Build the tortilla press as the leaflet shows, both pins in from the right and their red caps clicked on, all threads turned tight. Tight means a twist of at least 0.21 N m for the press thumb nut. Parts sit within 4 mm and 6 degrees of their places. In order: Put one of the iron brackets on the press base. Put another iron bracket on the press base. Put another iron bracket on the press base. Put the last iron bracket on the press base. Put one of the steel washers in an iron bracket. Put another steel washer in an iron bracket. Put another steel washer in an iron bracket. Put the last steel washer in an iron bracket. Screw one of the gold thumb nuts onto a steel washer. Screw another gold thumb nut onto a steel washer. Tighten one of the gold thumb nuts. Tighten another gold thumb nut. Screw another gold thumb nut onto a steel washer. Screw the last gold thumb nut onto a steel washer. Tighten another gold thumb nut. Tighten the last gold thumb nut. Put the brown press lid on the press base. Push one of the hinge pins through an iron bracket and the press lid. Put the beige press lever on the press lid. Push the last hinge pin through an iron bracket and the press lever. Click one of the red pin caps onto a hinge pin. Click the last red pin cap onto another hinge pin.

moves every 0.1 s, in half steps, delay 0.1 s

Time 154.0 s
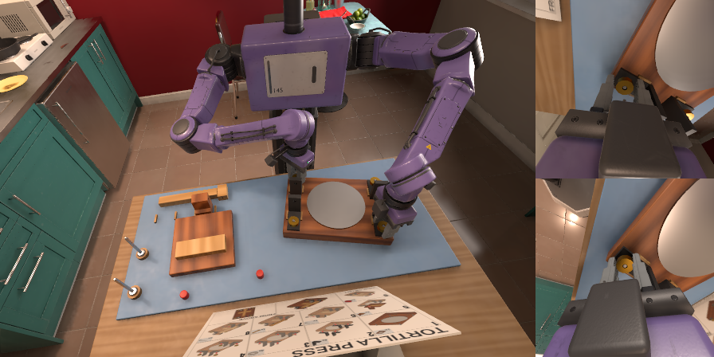C549 R510662386500600500561500421029e430624404 L565662338499600500467500594038e606579406

R501500502502634499500 L498498501500366500500e475470501
R501500502500634500500 L498498501500366500500
R501500502500634500500 L500500500500366500500
R501500502500634500500 L500498500500366500500e467470502
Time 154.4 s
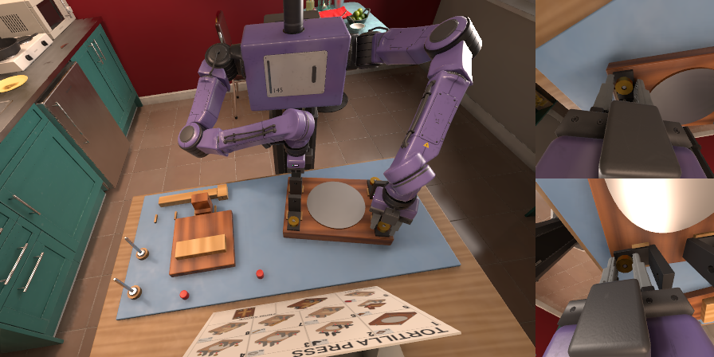C549 R510663386499600500468500405029e433633407 L565662339500600500403500525038e599572407

R501500502500634500500 L500498500500366500500
R501500502500626500500 L501498502500366500500
R501500502500586500500 L501500502500366500500
R500500500499540498500 L500498500500374500500e460476502
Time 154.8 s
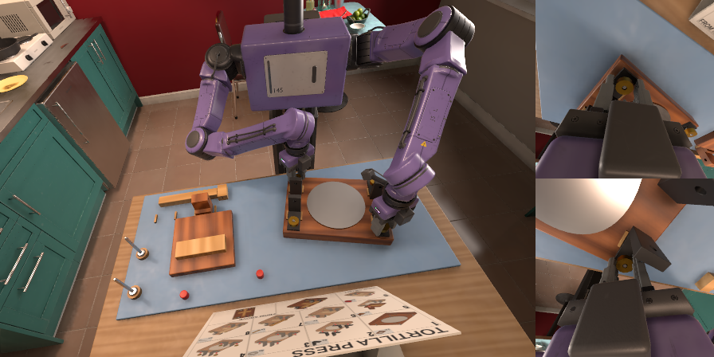C549 R510663386499600501411499455029e436639409 L565662339500600500419500441038e592566407

L500498500500416500500
R500500500 L500500500500460500462
hold
L500500500500500500500
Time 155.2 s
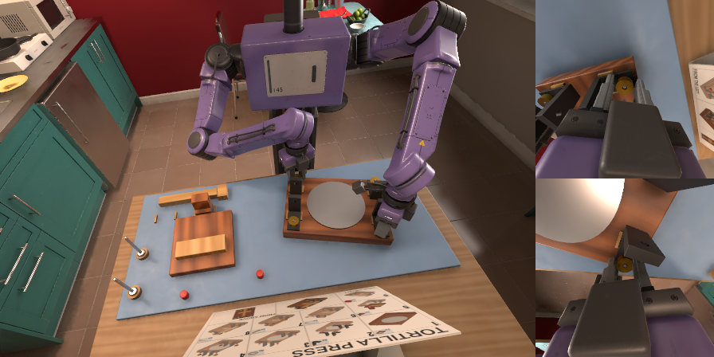C549 R510663386500600500409500459029e436640410 L565662339500600500447500415038e588564407

hold
hold
hold
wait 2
R500500500500500500510 L500500500500548500500
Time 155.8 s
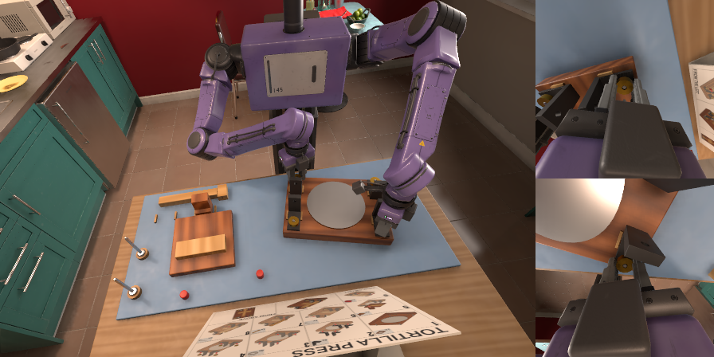C549 R510663386500600500409500459029e436639410 L565662339500600500446500416029e588564407

R500500500500492500500 L500500500500598500500
R500500500500452500500 L500500500500628500500e547526499
R500500500502406499500 L500500500500634500500
R500500500502376499500 L500500500500634500500
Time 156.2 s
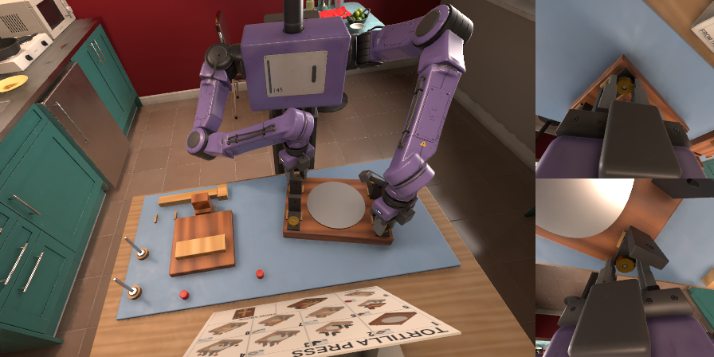C549 R510663386500600500424500435039e435638409 L565662339500600499404500471029e595568407

R500500500500368500500 L501500502500634500500e540532498
R501500502499366498500 L501500502500634500500
R501498502499366498500 L501500502500634500500
R501498502502366499500 L501500502500634500500e529534497
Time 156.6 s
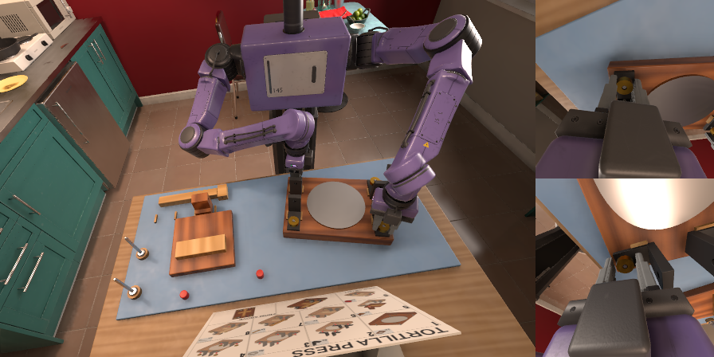C549 R510663386500600500500500400039e432631406 L565662339499600499416500555029e602574407

R498498501500366500500 L501500502502634499500
R500500500500366500500 L501500502500634500500e525536497
R500500500499366498500 L501500502500634500500
R501498502501368497500 L501500502500634500500e521536498
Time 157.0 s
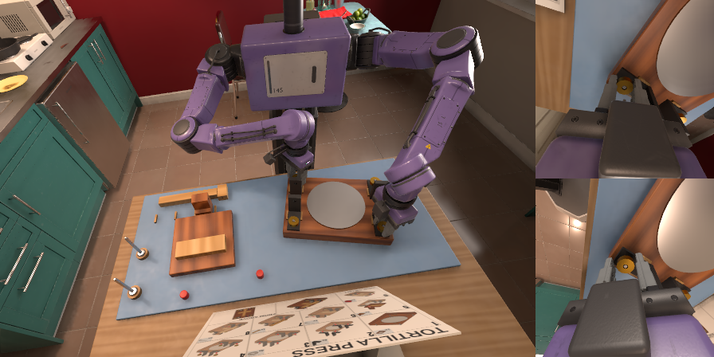C549 R510663386500600500577500436039e430623404 L565662339500600500488500599029e607580406

R501498502501368497500 L501500502500634500500
R501498502500366500500e493468494 L501500502500634500500
R500498500499366498500 L501500502500634500500
R500498500499366498500 L501500502500634500500e512532498
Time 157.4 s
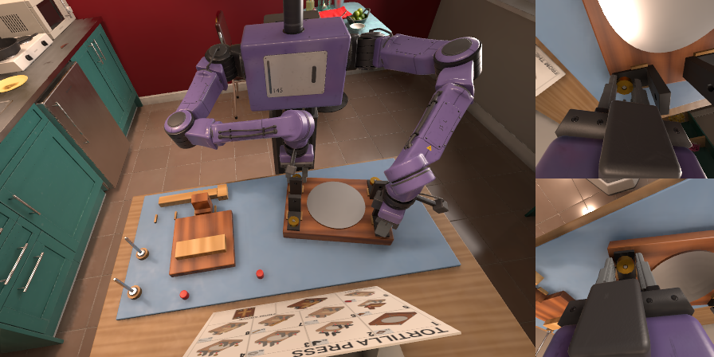C549 R510663386500600501598500518039e428616402 L565662339500600500569500573029e610586406

R500500500499366498500 L501500502500634500500
R501500502500366500500 L501500502500634500500
R501500502500366500500 L501500502500634500500e508528499
R501498502500366500500 L501500502500634500500
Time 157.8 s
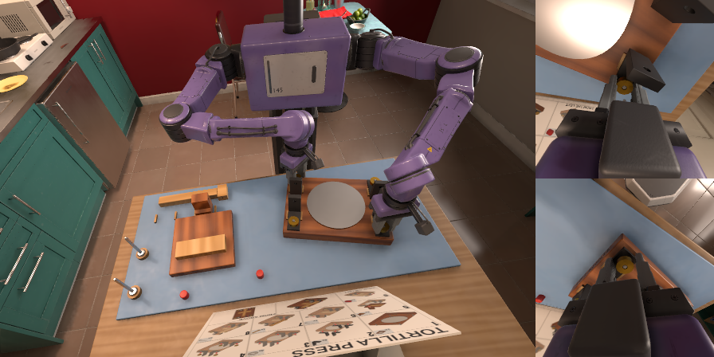C549 R510663386500600501550500587039e428608401 L565662339500600500600500494029e612591406

R501498502501366497500 L501500502500634500500e506530498
R501498502501366497500 L501500502500634500500
R500500500500366500500e499474498 L500500500500626500500
R500500500500366500500 L500500500500586500500
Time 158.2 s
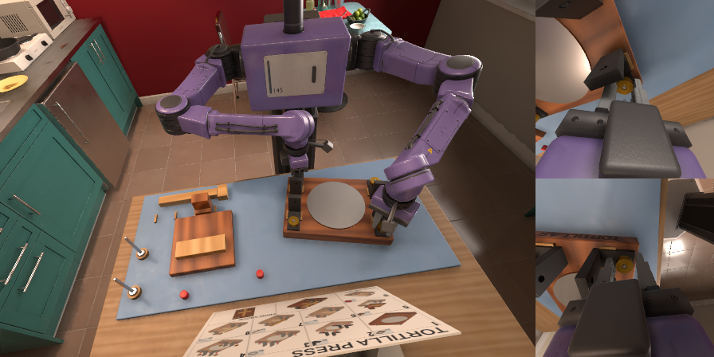C549 R510663386500600501465499594039e428602401 L565662339500600500561500421029e613596406

R500500500500374500500
R500498500500416500500
R498500501500460500461
L501500502500500500500
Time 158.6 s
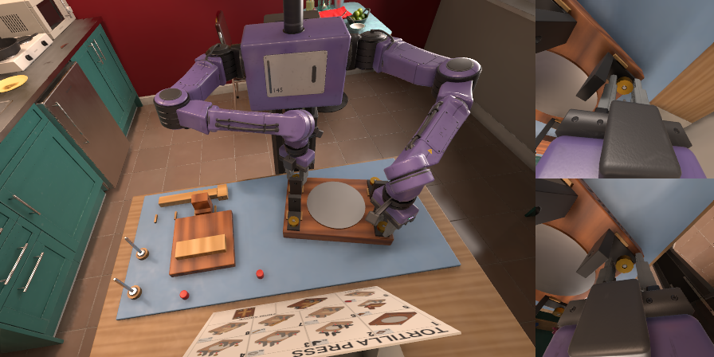C549 R510663386500600500420499559039e428598401 L565662339500600500546500411029e613597406

R500500500
hold
hold
hold
R498500501502550499500 L501500502500500500510
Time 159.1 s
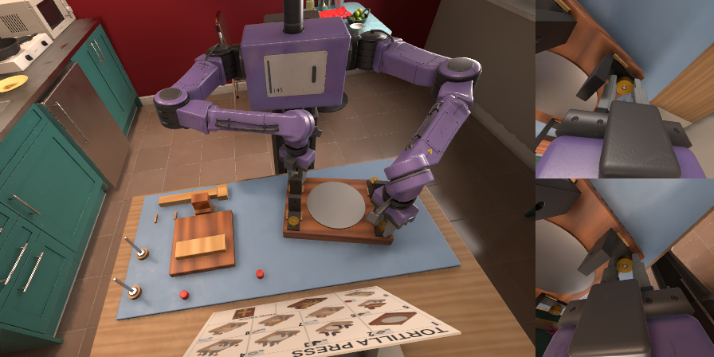C549 R510663386500600500418500558027e428598401 L565662339500600500546500411029e613597406

R498500501500598500500 L500500500500492500500
R498500501500630500500e496534501 L500500500500452500500e497498497
R499500503501634502500 L498498501500406500500
R499500503501634502500 L498498501500376500500
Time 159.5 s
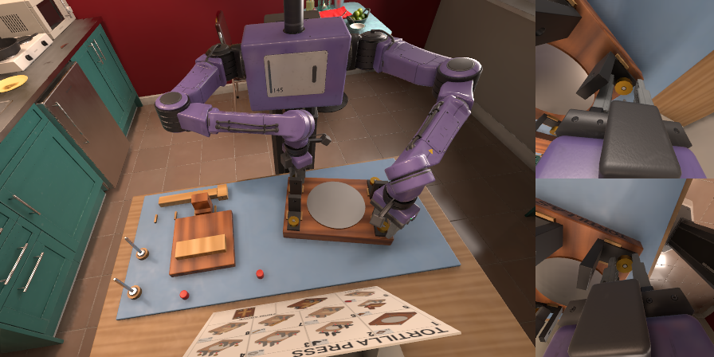C549 R510663386500600500476500597027e428603401 L565663339500600500569500427039e613596406

R499500503500634500500 L498498501499368498500e494474500
R499500503500634500500 L498498501500366500500
R499500503500634500500e501542504 L499500503500366500500
R499500503501634502500 L499498503500366500500
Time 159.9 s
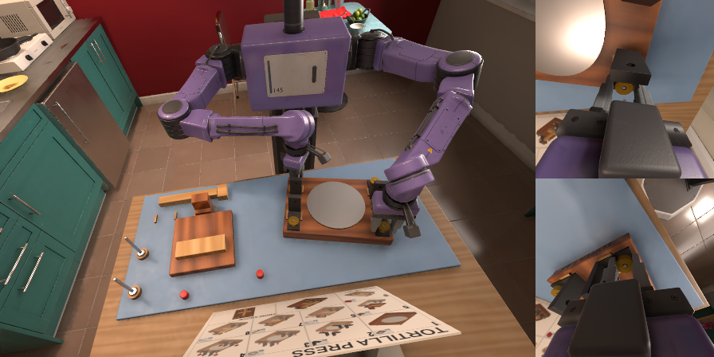C549 R510663386500600500559500581027e427609401 L565663339500600500600500505039e612591406

R499500503501636502500 L499498503500366500500e491476499
R499500503501636502500 L498498501500366500500
R499500503500634500500 L498498501500366500500
R500500504500634500500 L500498500500366500500e485470499
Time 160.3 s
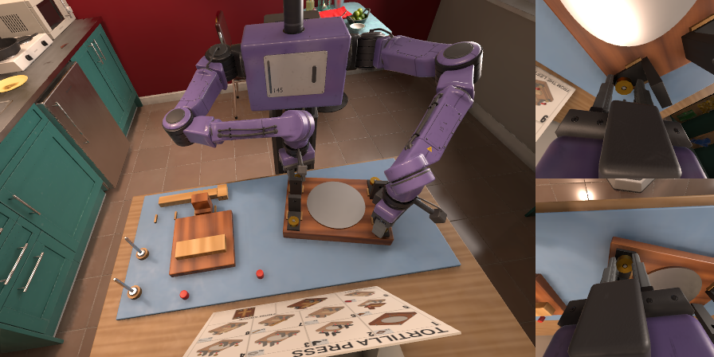C549 R510663385500600500600500506027e428616402 L565663339500600500560500580039e609585406

R500500504501634502500 L501498502500366500500
R500500504501634502500e510546509 L501498502500366500500
R500500504500634500500 L499498503500366500500
R500500504502634499500 L499498503500366500500e480472499
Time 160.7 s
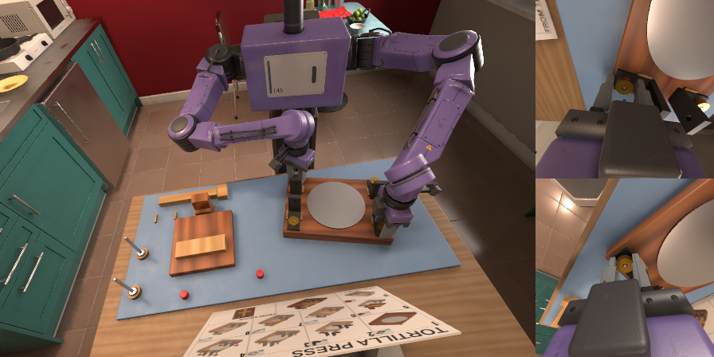C549 R510663386500600500569500428027e430624404 L565663339500600500477500597039e606579406

R501500504502634499500 L498498501500366500500
R501500502502634499500 L498498501500366500500
R501500502500634500500 L500498500500366500500e470470501
R501500502500634500500 L500498500500366500500
